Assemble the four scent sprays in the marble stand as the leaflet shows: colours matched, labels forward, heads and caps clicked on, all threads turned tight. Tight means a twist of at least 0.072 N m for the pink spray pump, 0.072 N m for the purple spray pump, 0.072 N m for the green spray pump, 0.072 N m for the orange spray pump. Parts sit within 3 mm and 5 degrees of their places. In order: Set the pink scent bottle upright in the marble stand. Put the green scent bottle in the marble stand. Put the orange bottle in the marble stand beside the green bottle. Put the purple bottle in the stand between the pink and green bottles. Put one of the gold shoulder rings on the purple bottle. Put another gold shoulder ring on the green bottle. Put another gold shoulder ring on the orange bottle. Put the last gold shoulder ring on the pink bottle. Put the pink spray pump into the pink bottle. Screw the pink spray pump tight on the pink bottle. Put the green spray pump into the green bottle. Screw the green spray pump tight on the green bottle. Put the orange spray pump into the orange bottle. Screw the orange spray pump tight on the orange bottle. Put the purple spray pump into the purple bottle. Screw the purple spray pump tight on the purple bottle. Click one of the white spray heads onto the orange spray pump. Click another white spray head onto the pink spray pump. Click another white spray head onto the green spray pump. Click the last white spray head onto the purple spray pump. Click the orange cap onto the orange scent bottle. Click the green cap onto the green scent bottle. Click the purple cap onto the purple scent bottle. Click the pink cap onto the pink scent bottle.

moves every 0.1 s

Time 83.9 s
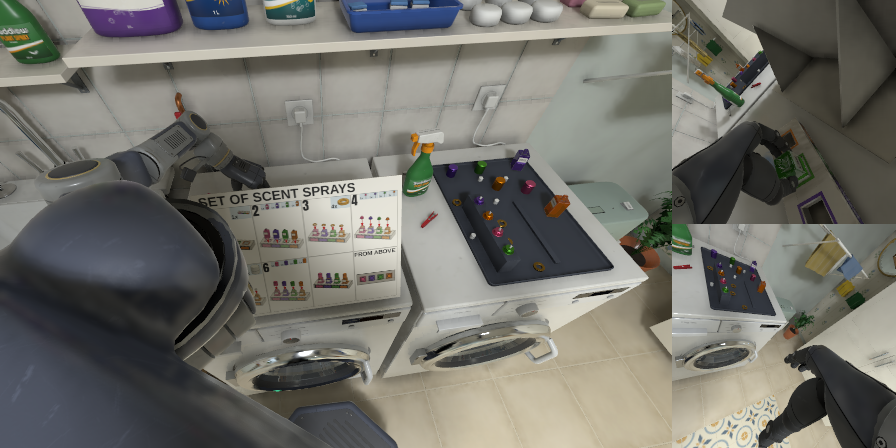C552 R620604239500600500564500577096t515488623i521606624m504606625r487607622l472604602e589609166 L451650389500600500401500514026t516475624i524434625m507434625r490457556l478458551e418576324 E539552

L500504499
L500503499
L500502499
hold
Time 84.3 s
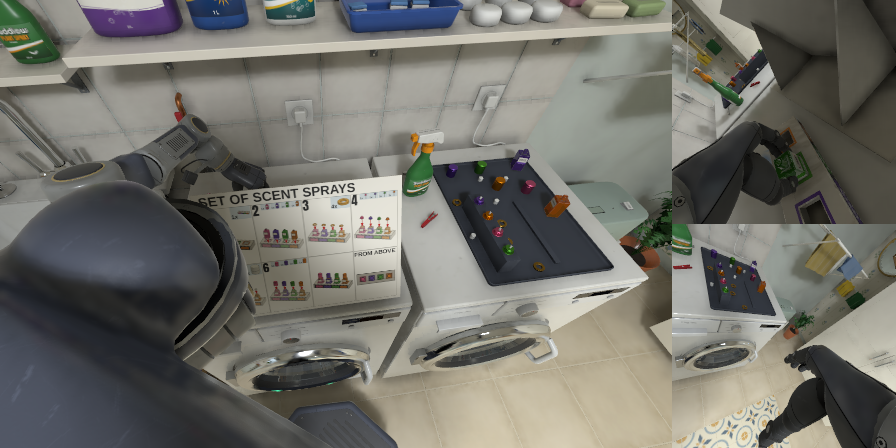C552 R620604239500600500564500577096t515488623i521606624m504606625r487607622l472604602e589609166 L451652389500600500401500514026t516475624i524434625m507434625r490457556l478458551e419578325 E539552

hold
Lt502483495i499509497m499508497
Lt500495499i500503499m500502499
Lt500501500i500499500m500499500
Lt500502500i500498500m500498500
Lt500503500i500496500m500497500
Lt500504500i500495500m500495500
